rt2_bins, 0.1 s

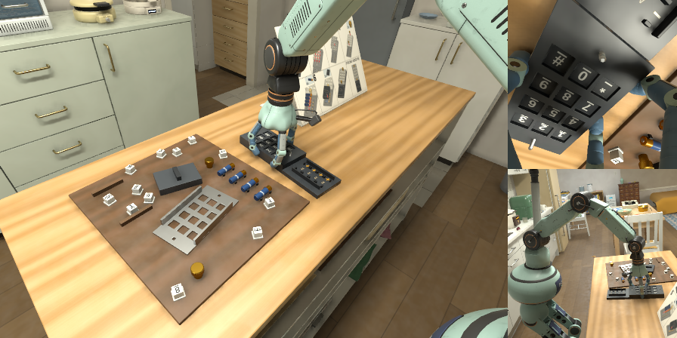R 530 -194 21, 1 1 -100, 0 100 1, 89, tips 0 -71 145, 28 32 146, -35 26 147. Base. Camera 148 299 467, 52 -57 -63, -72 -70 4

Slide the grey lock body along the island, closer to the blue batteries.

0 127 128 128 127 130 128 96 128 120 127 131 134 129 126 131 128 128 128 128
